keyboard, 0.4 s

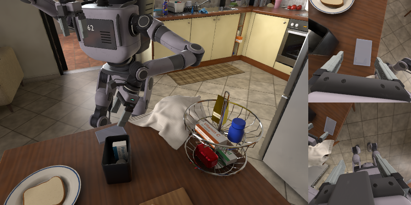R -345 191 842, 0 100 0, -91 0 41, 94. L -160 470 613, -46 86 -23, -43 1 90, 94. Camera 568, -1 55 83, 100 2 0

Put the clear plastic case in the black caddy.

L> a2 f44 w16 q3 j1
